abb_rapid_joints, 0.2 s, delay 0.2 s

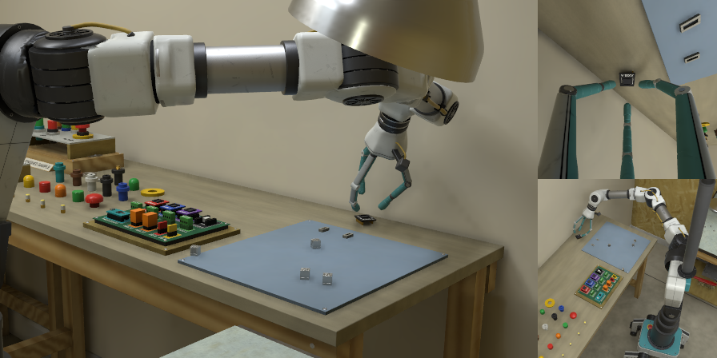R joints 105 60 -117 64 -54 54 68, 725 -393 46, 37 34 -87, -28 93 25, 50, tips 0 -32 200, 27 16 200, -27 15 199. Torso joints 280. Base. Camera -681 -868 418, 87 44 -22, 45 -89 2
MoveAbsJ [104.9,60.3,-117.2,64.3,-53.6,54.1,67.5], vmax, fine, tool0;
g_MoveTo 50.3;
Set_thumb [0.0,-32.0,199.9];
Set_index [27.2,15.8,199.9];
Set_middle [-27.1,15.5,199.5];
Set_torso [279.7];
Set_base [0.0,0.0,0.0];

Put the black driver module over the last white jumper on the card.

MoveAbsJ [104.9,60.2,-117.4,64.3,-53.9,53.6,68.8], vmax, fine, tool0;
g_MoveTo 50.1;
Set_thumb [0.0,-32.8,199.8];
Set_index [26.9,15.8,199.9];
Set_middle [-27.0,15.4,199.5];
Set_base [0.0,-0.1,0.0];
